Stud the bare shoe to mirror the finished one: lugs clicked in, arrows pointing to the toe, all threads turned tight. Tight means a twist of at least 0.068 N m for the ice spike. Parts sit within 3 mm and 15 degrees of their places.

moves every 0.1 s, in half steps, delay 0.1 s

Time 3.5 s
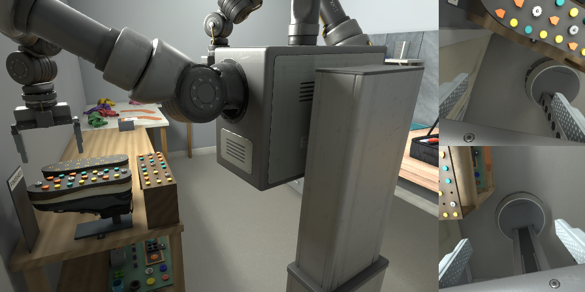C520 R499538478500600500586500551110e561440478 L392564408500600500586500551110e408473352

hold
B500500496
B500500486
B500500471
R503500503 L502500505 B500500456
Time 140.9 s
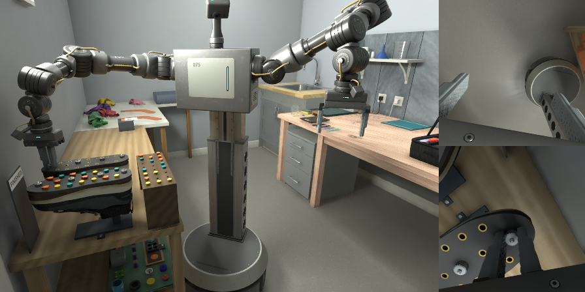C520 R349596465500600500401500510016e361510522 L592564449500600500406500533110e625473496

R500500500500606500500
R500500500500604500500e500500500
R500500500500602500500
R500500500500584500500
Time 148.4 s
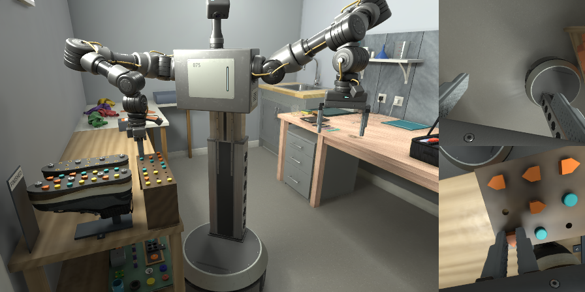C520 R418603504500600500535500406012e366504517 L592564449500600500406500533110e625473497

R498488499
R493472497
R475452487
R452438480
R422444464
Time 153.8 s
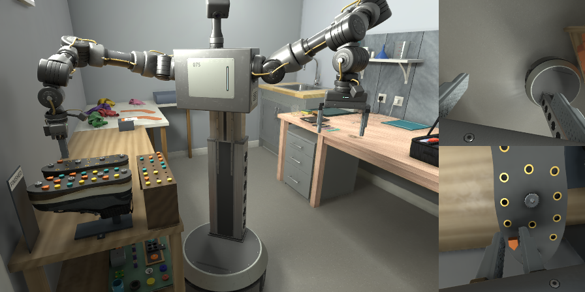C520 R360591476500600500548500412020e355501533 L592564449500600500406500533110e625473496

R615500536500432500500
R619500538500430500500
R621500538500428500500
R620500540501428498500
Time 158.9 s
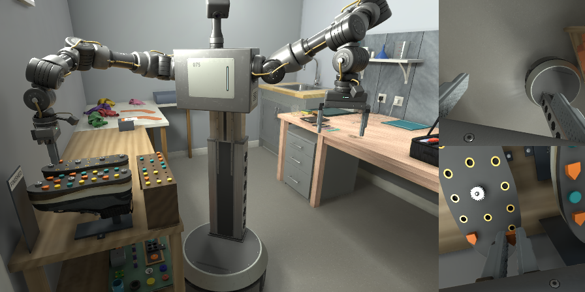C520 R358590460500600499534499406012e365503519 L592564449500600500406500533110e625473496

hold
R500510500
R499520502
R499524502
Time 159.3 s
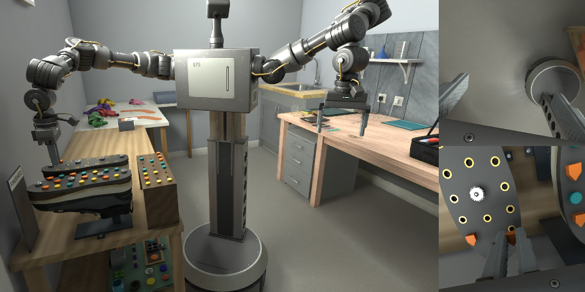C520 R358591460500600499535499406012e365504519 L592564449500600500406500533110e625473496

R498520499
R499516497500498500500
R500512500
R502510501
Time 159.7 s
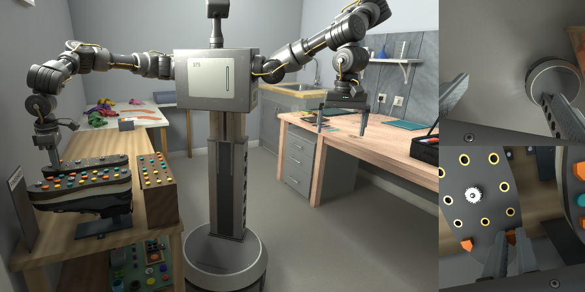C520 R358595460500600500535500406012e365506518 L592564449500600500406500533110e625473496

hold
hold
hold
R500524500e505506493
R500542500e503520493
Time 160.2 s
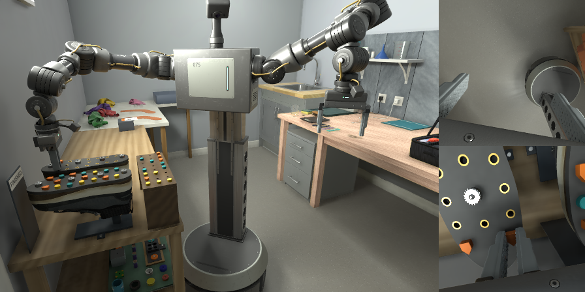C520 R358596460500600500535500406012e365507518 L592564449500600500406500533110e625473496

R500544500
R500538500
R497518501503500497500
R497500501
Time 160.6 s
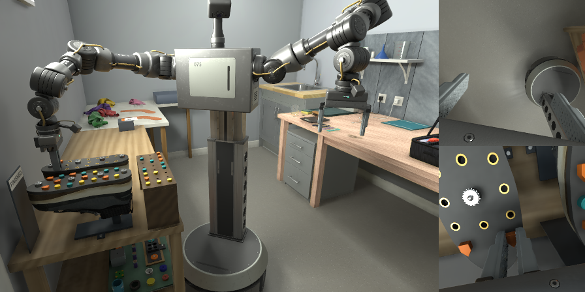C520 R358597460499600499535499406012e365507517 L593564449500600500406500533110e625473496

R499494502
hold
R500494500
hold
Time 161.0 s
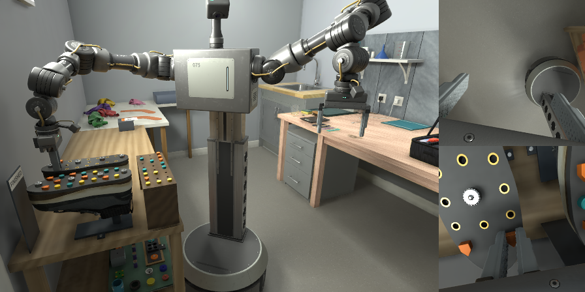C520 R358597460500600500535500406012e365507518 L592564448500600500406500533110e625473497

hold
R500496500500500500510
R500496500500500500504
hold
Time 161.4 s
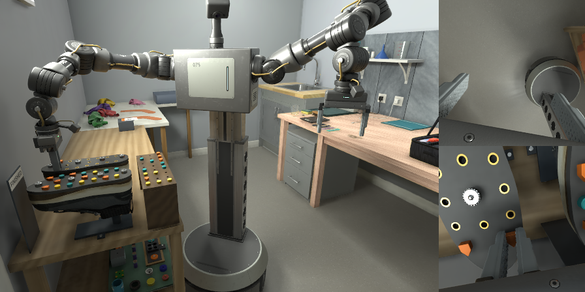C520 R358597460500600500535500406018e365507518 L592564449500600500406500533110e625473497

R500496500
R500488500
R502478501500498500500
R515470500500490500500
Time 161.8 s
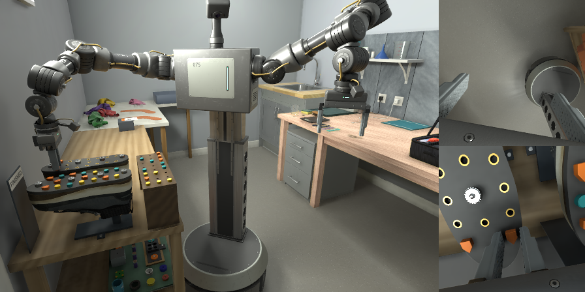C520 R358594460500600500535500406022e365506518 L592564449500600500406500533110e625473496

R536470498500480500500
R569482492500462500504
R596494489500444500500
R614500488500434500500
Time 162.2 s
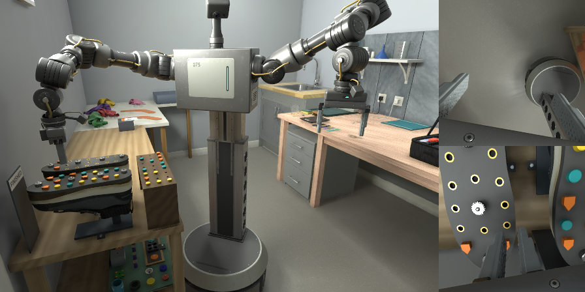C520 R367590459500600500553500415020e366502518 L592564449500600500406500533110e625473496

R622500489500430500500e539476471
R624498490500428500500
R622498489500428500500
R623500487501430498500
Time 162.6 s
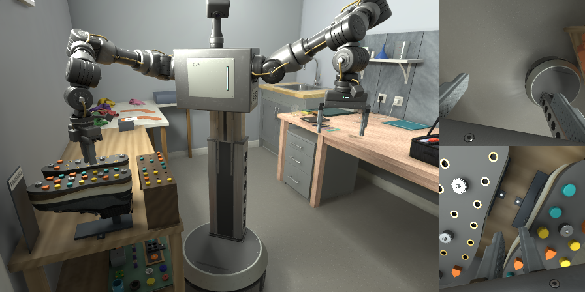C520 R392590456500600500587500451020e374497512 L592564449500600500406500533110e625472496

R623500487501430498500
R623500487500428500500
R620500488500430500500
R615500490500434500500
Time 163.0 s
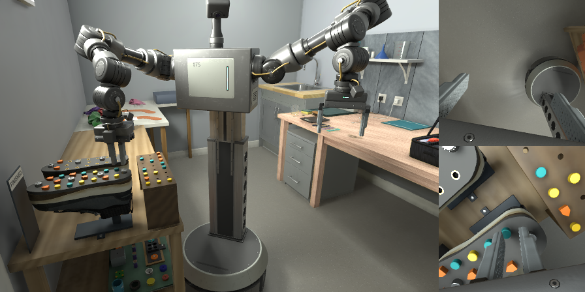C520 R417590454500600500600500499020e387495504 L592564449500600500406500533110e625473496

R602502491500442500500e574488471
R570514493500458500500
R536528496500478500500
R512538498501492498500
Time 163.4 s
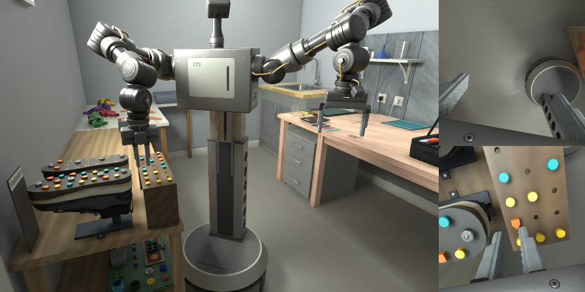C520 R435591452499600500594501534020e402493497 L592564449500600500406500533110e625473496

R500538500
R497526501
hold
hold
